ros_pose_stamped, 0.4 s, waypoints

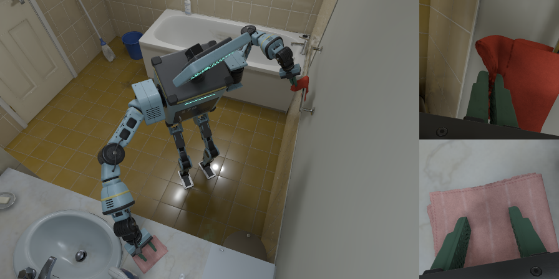R 666 -501 820, 47 17 -87, 35 -94 0, 46. L 205 597 1046, 37 37 -85, 59 61 52, 4. Camera 970 -344 2039, -51 25 -82, 44 90 0
right_pose: {position: {x: 0.6659, y: -0.5010, z: 0.8199}, orientation: {x: -0.951, y: -0.169, z: -0.255, w: 0.046}}
right_gripper: {position: 0.0461}
left_pose: {position: {x: 0.2052, y: 0.5968, z: 1.0456}, orientation: {x: 0.362, y: 0.892, z: 0.249, w: 0.104}}
left_gripper: {position: 0.0043}

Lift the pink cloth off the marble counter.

right_pose: {position: {x: 0.6649, y: -0.5010, z: 0.8156}, orientation: {x: -0.952, y: -0.170, z: -0.251, w: 0.046}}
right_gripper: {position: 0.0462}
left_pose: {position: {x: 0.2058, y: 0.5964, z: 1.0458}, orientation: {x: 0.363, y: 0.892, z: 0.249, w: 0.103}}
left_gripper: {position: 0.0000}
